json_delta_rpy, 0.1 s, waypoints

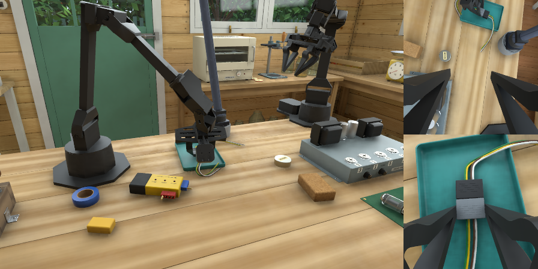R 138 -156 818, -44 17 -88, 35 94 0, 34. L 206 136 1070, -8 -39 -92, -100 6 7, 52. Camera 807 -508 1203, -81 44 -39, 47 88 1

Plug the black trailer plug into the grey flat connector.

{"right": {"position": {"x": -0.1, "y": -0.1, "z": 0.4}, "rotation": {"roll": -0.1, "pitch": -0.3, "yaw": -0.1}, "grip": 0.74}, "left": {"position": {"x": 0.3, "y": -0.5, "z": 0.2}, "rotation": {"roll": -0.4, "pitch": -0.2, "yaw": 0.1}}}
